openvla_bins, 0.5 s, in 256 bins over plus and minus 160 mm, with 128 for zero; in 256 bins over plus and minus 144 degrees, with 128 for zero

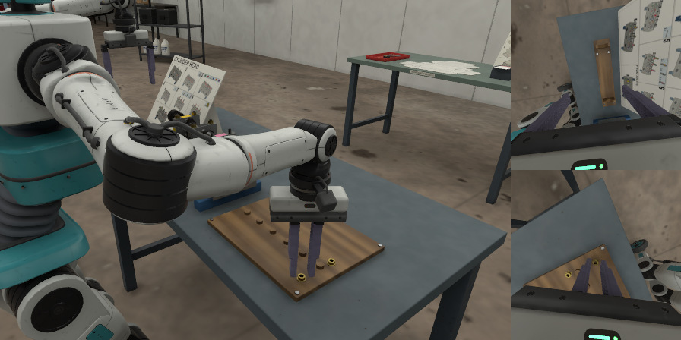R 88 186 718, -1 90 43, -100 0 -2, 22. L -413 -293 1276, -1 90 43, 80 -25 54, 128. Base. Camera 504, 1 -90 -43

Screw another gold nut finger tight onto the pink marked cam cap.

128 136 132 128 128 128 45 128 128 128 128 128 128 255 128 128 128
